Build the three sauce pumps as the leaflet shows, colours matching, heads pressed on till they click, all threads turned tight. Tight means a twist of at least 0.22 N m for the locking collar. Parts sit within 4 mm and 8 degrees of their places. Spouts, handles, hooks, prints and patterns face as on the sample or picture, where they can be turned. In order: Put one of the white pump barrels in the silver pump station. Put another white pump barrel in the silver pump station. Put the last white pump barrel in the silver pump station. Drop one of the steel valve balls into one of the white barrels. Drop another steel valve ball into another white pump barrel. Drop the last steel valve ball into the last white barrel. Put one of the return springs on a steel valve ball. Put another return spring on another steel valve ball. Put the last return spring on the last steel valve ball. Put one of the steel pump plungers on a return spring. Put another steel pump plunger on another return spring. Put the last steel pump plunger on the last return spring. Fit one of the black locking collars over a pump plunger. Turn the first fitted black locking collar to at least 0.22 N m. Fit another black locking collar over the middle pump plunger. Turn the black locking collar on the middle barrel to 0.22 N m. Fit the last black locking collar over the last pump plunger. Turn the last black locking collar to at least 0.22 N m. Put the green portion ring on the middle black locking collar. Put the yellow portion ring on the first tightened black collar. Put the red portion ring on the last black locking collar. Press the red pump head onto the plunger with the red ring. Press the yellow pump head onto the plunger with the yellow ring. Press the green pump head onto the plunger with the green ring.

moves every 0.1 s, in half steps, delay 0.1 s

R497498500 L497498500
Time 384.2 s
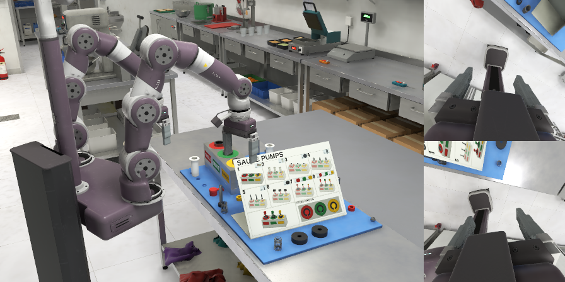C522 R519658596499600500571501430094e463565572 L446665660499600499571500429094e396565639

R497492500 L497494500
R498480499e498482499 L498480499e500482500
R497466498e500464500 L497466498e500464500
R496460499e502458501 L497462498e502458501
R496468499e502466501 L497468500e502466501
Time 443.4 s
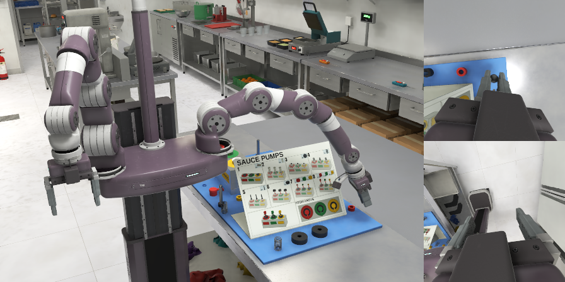C522 R411650511500600501407500463094e411557571 L640732647536593504512500401018e574625638

L437416506499498506500
L437418506
L435418506500498504500
L435418504500498504500
L435416504499498506500
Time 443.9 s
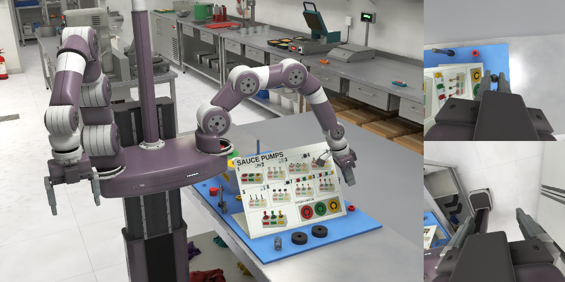C522 R411650511500600501407500463094e411557571 L623710648533594504513500401018e564599639

L437416504499498506500
L437416504500498504500
L440416503498498504500
L444420503498496504500
L447426503500498504500
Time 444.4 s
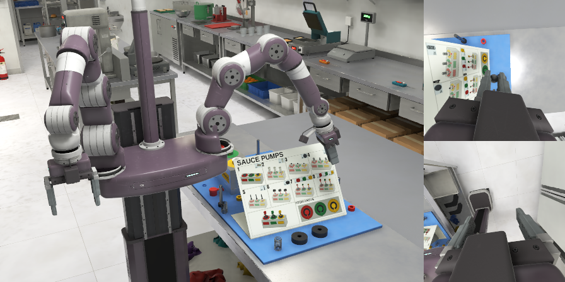C522 R411650511500600501407500463094e411557571 L607687649530595504515500401018e547578638

L461444505500498504500
L474464504500498504500
L488482501
hold
hold
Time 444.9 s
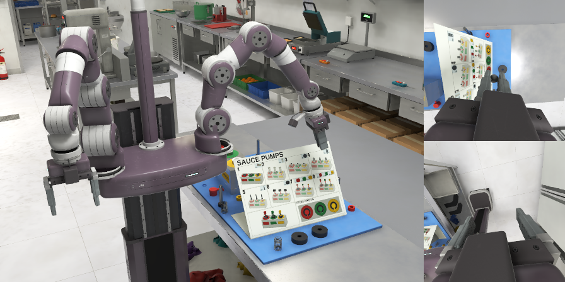C522 R411650511500600501407501463094e411557571 L598674650528596504517500401018e535569636

hold
hold
B494500500
B484500500
L495498506 B474501501
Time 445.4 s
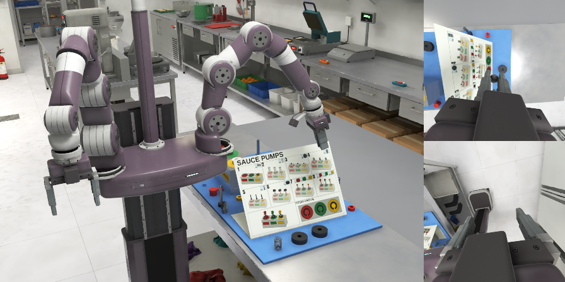C522 R411650511500600501407501463094e410557572 L598675650527596505517500401018e535569637

B464502501
B454502501
B447501501
B442501502
B438502502
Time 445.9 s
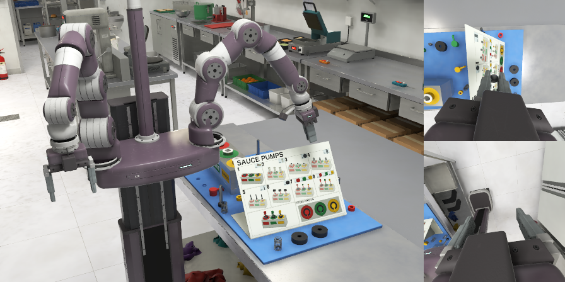C522 R404649532500600501407501463094e403557592 L590675671527596505517500401018e528569657

B436502502
B436502502
B438502501
B442502501
B448502501
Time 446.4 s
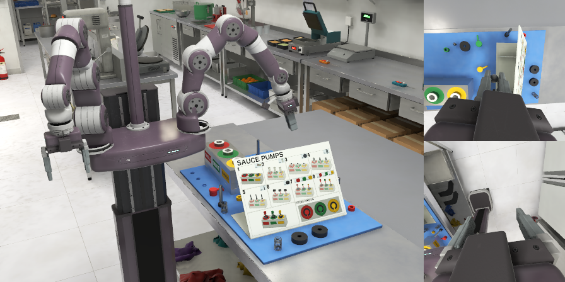C522 R393650564500600501407501462094e392557624 L578675704527596505518500402018e516569690

B456501502
B465501501
B475501501
B485501500
hold
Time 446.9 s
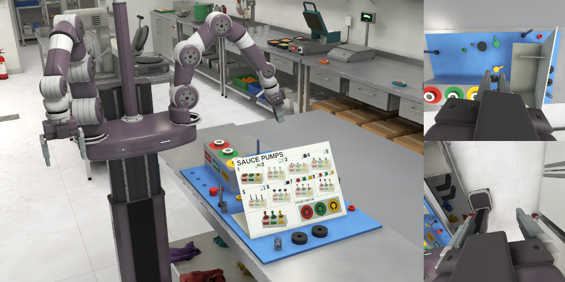C522 R385649586500600501408501462094e384557644 L570674726528596504518499402018e508569711

hold
hold
hold
hold
hold
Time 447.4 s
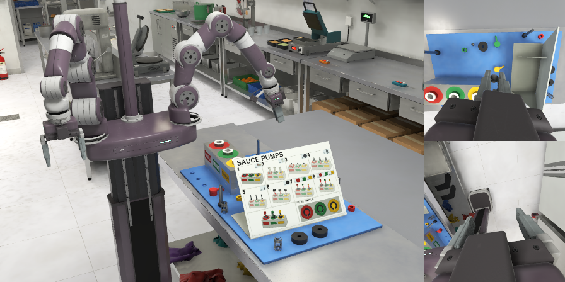C522 R385650585500600501408501462094e384557646 L570675726527596505518500402018e507569712

L483506512500498502500
L466516519500496504500
L445528528499494508500
L428536537499494510500
L417544542497494510500
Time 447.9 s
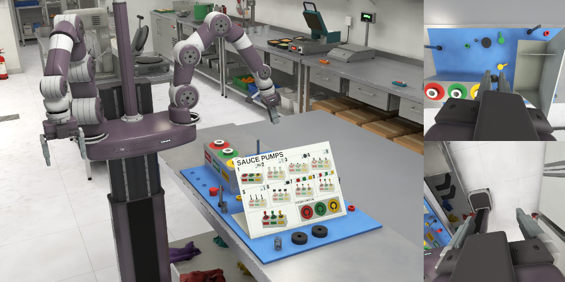C522 R385650586500600501408501462094e384557646 L563678731524597505521500402018e506569714

L411548545497492512500
L411552545499492512500
L415556543499492512500
L417558542499492512500
L421560544499492512500
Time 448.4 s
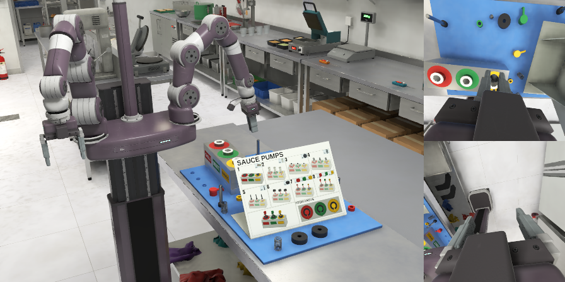C522 R385650586500600501408501462094e384557646 L541692742515599503527499404018e505574724

L423562544499492510500
L425562544497492510500
L429560543497492512500
L436556540499494512500
L453542529499494508500
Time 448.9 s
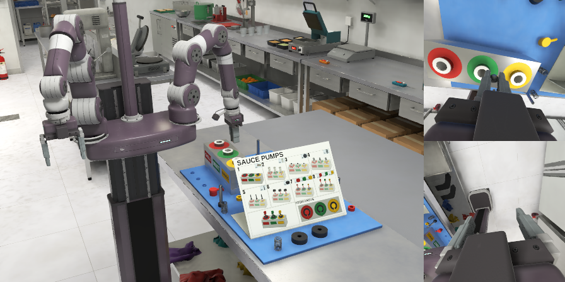C522 R385650586500600501408501462094e384557646 L521708754505600500534499406018e504585739

L470526519499496506500
L483512508
L494504501
hold
hold
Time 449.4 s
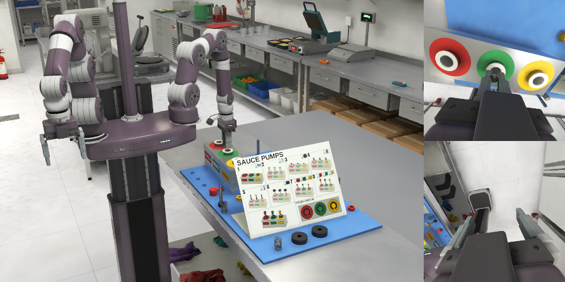C522 R385650586500600501408501462094e384557646 L514715759500600500537500407018e504590747

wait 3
L500498498
hold
hold
L500498500
hold
L502504498
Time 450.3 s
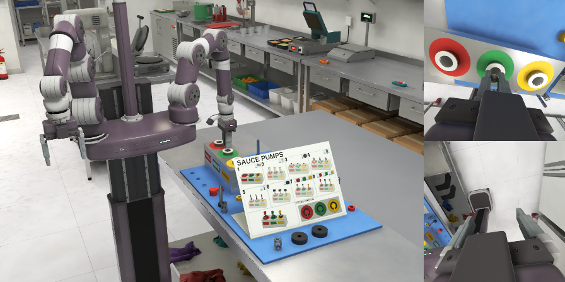C522 R385650586500600501408501462094e384557646 L514715759500600500537500407018e504590747

L506510497
L506514497
L502514498
L500510500
hold
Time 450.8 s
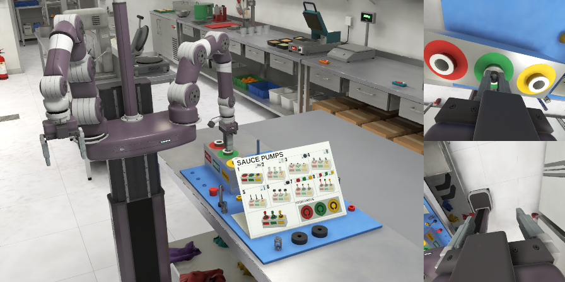C522 R385650586500600501408501462094e384557646 L515719759500600500537500407018e506593748

hold
hold
L498498498500500500517
hold
hold
hold
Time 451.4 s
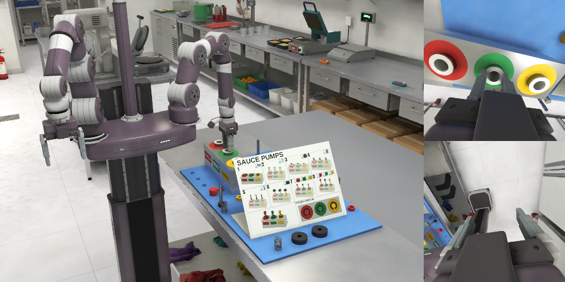C522 R385650586500600501408501462094e384557646 L515719759500600500537500407035e506593748

L500490500500496500500
L502474500500490500500
L520466500500482500500
L550470501500474500500
L576488506500470500506
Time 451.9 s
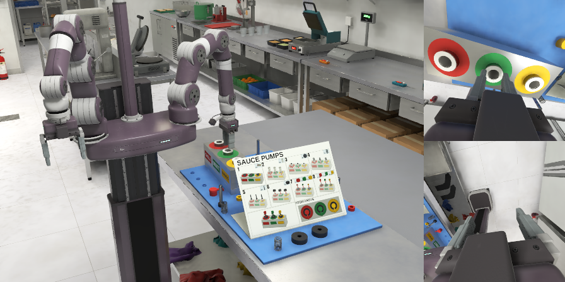C522 R385650586500600501408501462094e384557646 L517714759500600500544500410035e506589746

L590510507500468500500
L596528508500468500505
L596538506498468498500
L592542504498470498503
L588546503500468498500
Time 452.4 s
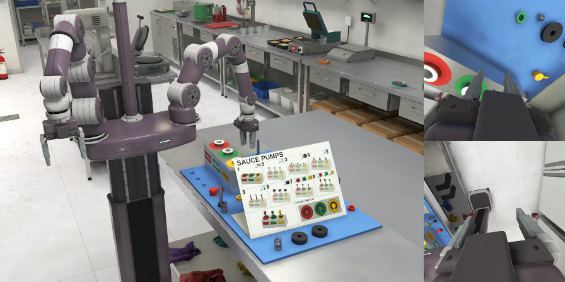C522 R385650586500600501408501462094e384557646 L541718761499600500568500427046e519597743

L586546505500468498500
L588546505500470498500
L590546505500470498500
L588548505500468498500
L584546505500468496500
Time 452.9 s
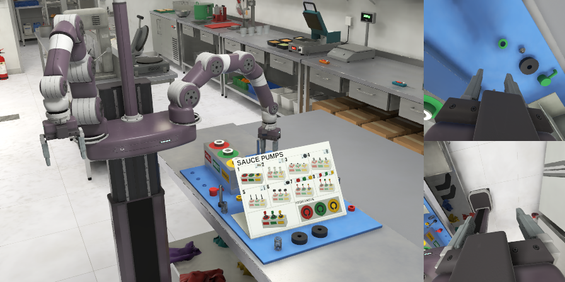C522 R385650586500600501408501462094e384557646 L565731762499600500587501450049e533616742

L578542504500468496500
L564534503502472498500
L546526503502478498500
L526516503500486496500
hold
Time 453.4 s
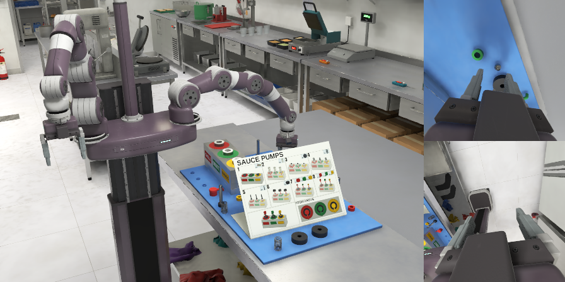C522 R385650586500600501408501462094e384557646 L584741763499600500597501475049e540636740

L500500500
hold
hold
L498510498
L498524498
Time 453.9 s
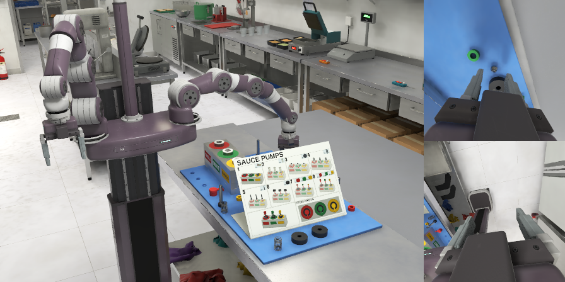C522 R385650586500600501408501462094e384557646 L586742763500600500597500477049e540638740

L498536500
L498540500
L498536500
L498526500
L498512500
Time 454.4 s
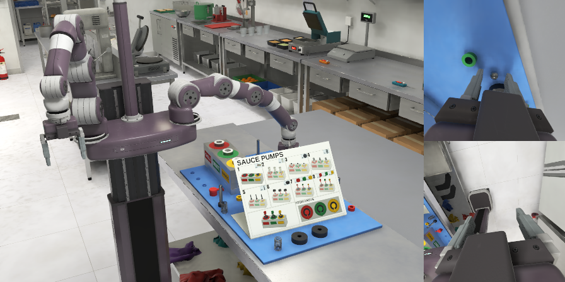C522 R385650586500600501408501462094e384557646 L586751763500600500597500477049e539648739

hold
hold
L498498498500500500466
hold
hold
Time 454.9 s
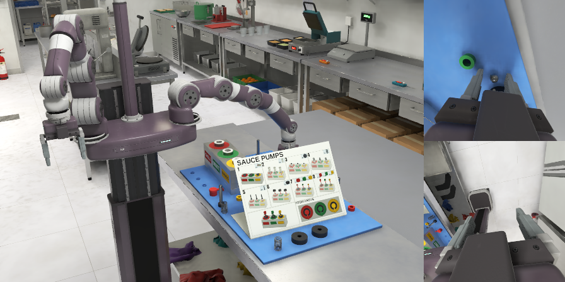C522 R385650586500600501408501462094e384557646 L586753763500600500597500477035e539651739

L498496500
hold
L498498500500500500495
L498498500
hold
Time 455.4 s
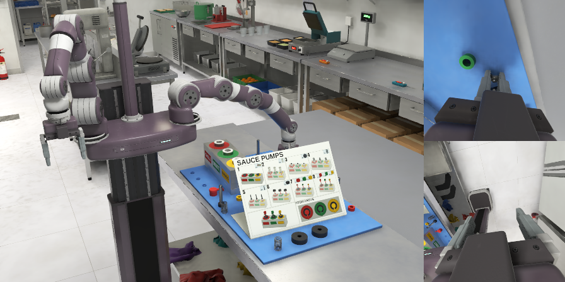C522 R385650586500600501408501462094e384557646 L586753763500600500597500477018e539651739

hold
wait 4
L496478498500502500500
L492458497500506500500
L477438492500508500500
L455426483500510500500
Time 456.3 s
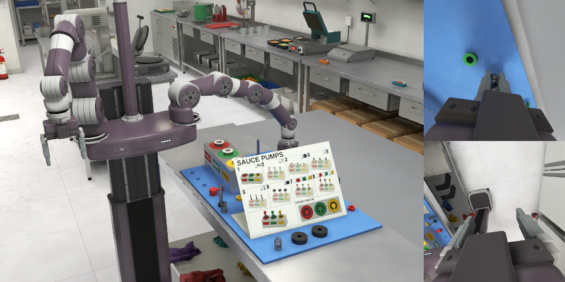C522 R385650586500600501408500462094e384557646 L585748763500600500597500474018e539645739

L438424473500510500500
L427430466500510502500
L420434459500512504500
L420440454498512504500
L421444452498512502500
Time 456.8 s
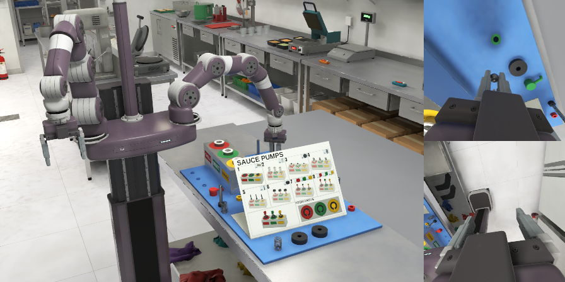C522 R385650586500600501408500462094e384557646 L567729755501600501594500465018e534615738

L419446451500510502500
L417448449500510502500
L415452449498512502500
L413458449498512502500
L411468450500510502500
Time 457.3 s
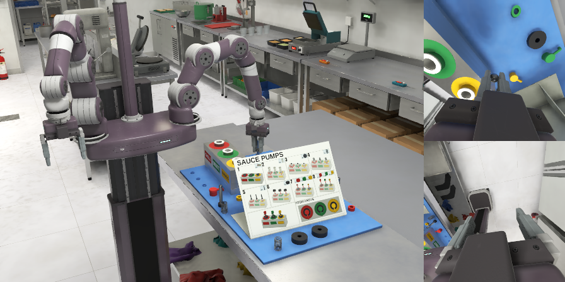C522 R385650586500600501408500462094e384557646 L545715742501600500589499455018e524594731

L412486455500510502500
L420504459500512502500
L437512471500510502500
L460512482500506500500
L479506490
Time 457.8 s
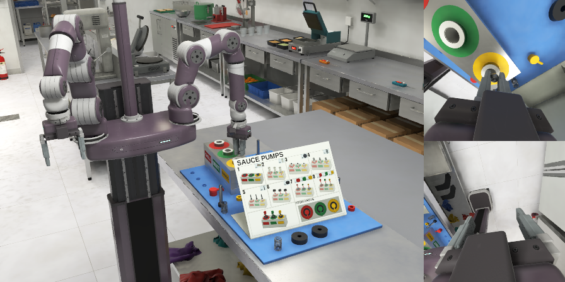C522 R385650586500600501408501462094e384557646 L525714732500600500585500447018e516588727

hold
hold
hold
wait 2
L500500502
Le509500507
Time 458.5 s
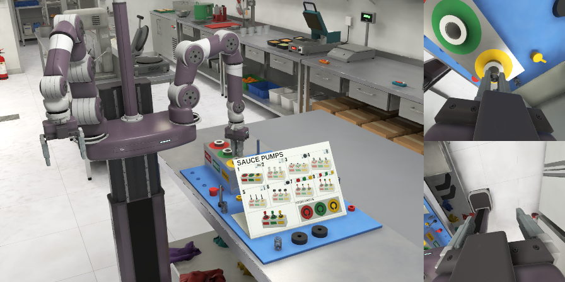C522 R385650586500600501408501462094e384557646 L524715731500600500584500446018e514589726

hold
hold
L498508502
L496518502
L496520500
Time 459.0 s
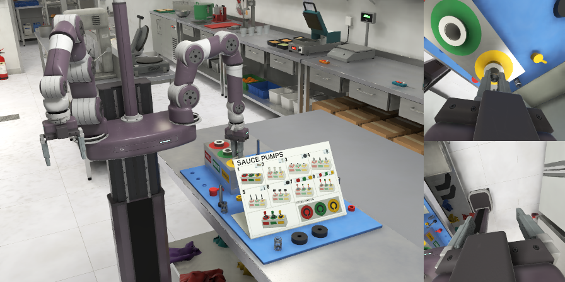C522 R385650586500600501408501462094e384557646 L524717731500600500584500446018e514590726

L498514500500500500500
L500506500
hold
hold
hold
L498500500500500500517
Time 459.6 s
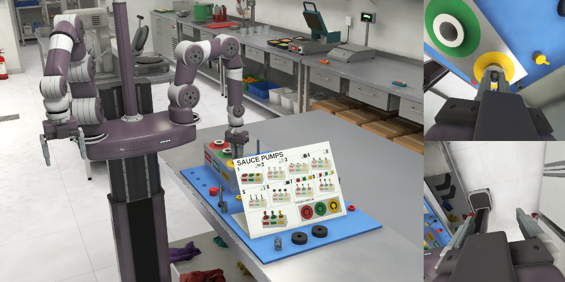C522 R385650586500600501408501462094e384557646 L524719731500600500584500446018e514593727

hold
hold
hold
L498488500500504500500
Re500502500 L498470498500510500500e508470503
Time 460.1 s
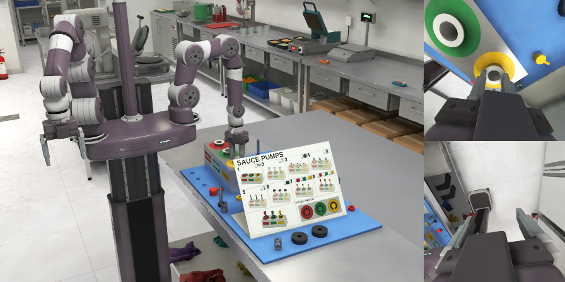C522 R385650586500600501408501462094e384557646 L524720731500600500584500446035e514593727

L502462476500518500507e512462485
L508466439500526500500
L515486411500530500511
L518514399500532500500
Re500502500 L524540402500534500500e538540426
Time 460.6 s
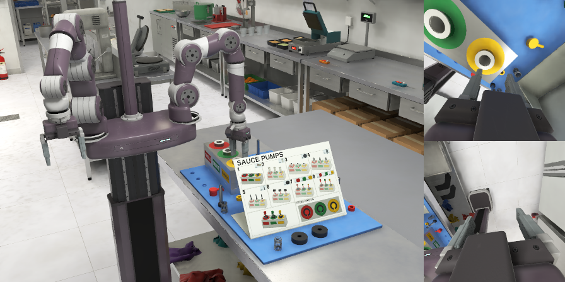C522 R385650586500600501408501462094e384557645 L526712720500600500573500432054e515586717

Re500504500 L529560413500534500500e539558430
Re500504500 L532570427500532500500e543570438
Re498502500 L534576443500532500500e545576450
L530568461500528500503
L523550474500522498500
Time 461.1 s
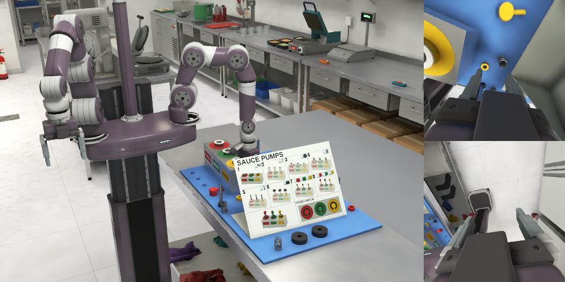C522 R385650586500600501408501462094e384557646 L534728698499600500549500413054e525602699

L512530485498514498500
L503512494
hold
hold
hold
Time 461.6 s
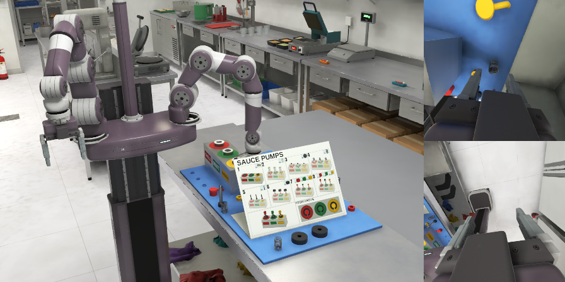C522 R385650586500600501408501462094e384557646 L538736694500600500539500408057e530609696

L498500500500502500500
hold
hold
L500498502
hold
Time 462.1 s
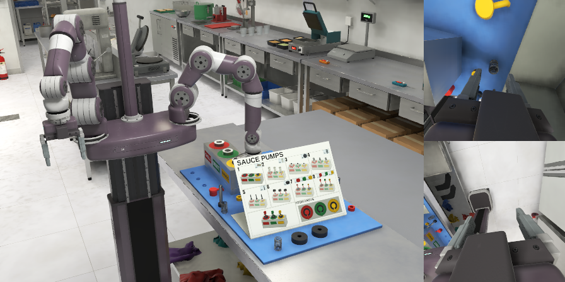C522 R385650586500600501408501462094e384557646 L538736694500600500538500407057e530609696

L498504502
Re500500498 L498514504e494516503
Re500500498 L498526504e494528503
Re500500498 L498536502e496538502
Re498500500 L498536502e498538502
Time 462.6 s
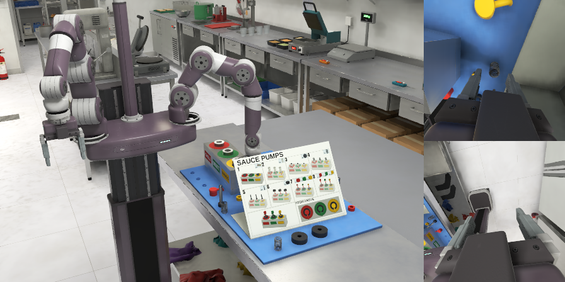C522 R385650586500600501408501462094e384557645 L538740695500600500538500408057e530613696

L498528502e500530502
Re500504504 L500516502e500518502
L498506500e500508500
Le500502500
hold
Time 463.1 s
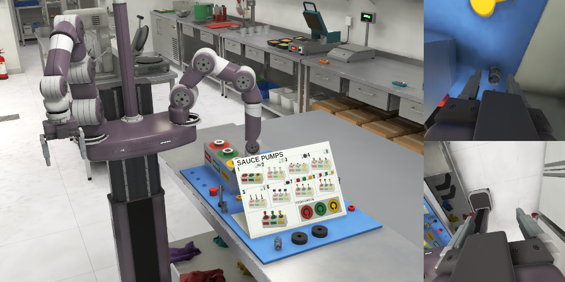C522 R385650586500600501408501462094e384558646 L538746695500600500538500408057e530619696

L498498502500500500461
hold
hold
hold
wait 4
L500482500
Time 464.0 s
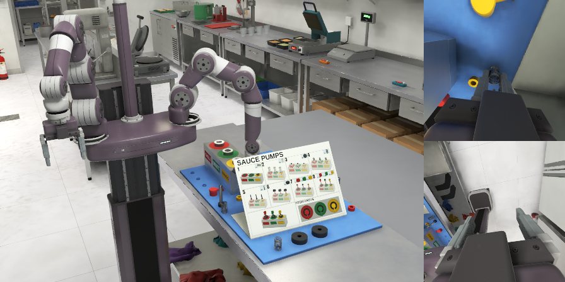C522 R385650586500600501408501462094e384558646 L538746695500600500538500408026e529619697

L498460502
L493436509
Re500498500 L490418519e496420518
Re500496500 L484410535500500500500e493412529
Re500498498 L481412550e484414543
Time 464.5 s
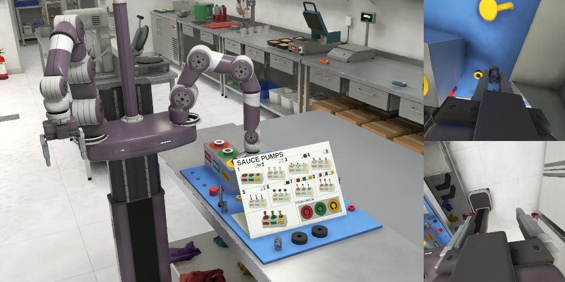C522 R385650586500600501408501462094e384557646 L537733697500600500538500408026e528607698

L477420562
L476426572
L476432578
L473440582
L471460583
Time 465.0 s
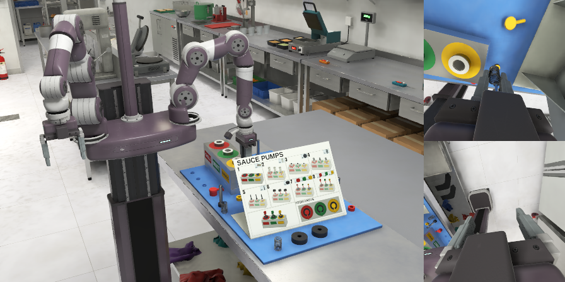C522 R385650586500600501408501462094e384557646 L531712714501600500538499407026e523586713

L470480579500500500500
L473496562
L482504542
L492504521
hold
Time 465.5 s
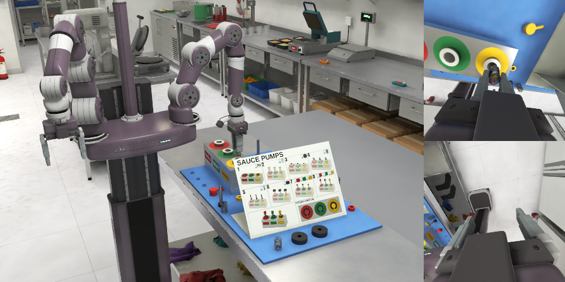C522 R385649586500600501408501462094e384557646 L524708731501600499538499408026e517581729

hold
hold
hold
L498502500
L498508500
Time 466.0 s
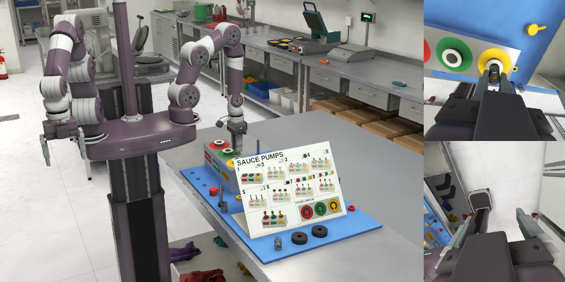C522 R385650586500600501408501462094e384557646 L524708732501600499538499407026e517582729

L500510498
L500510498
L498510498
L498510500
L498510500
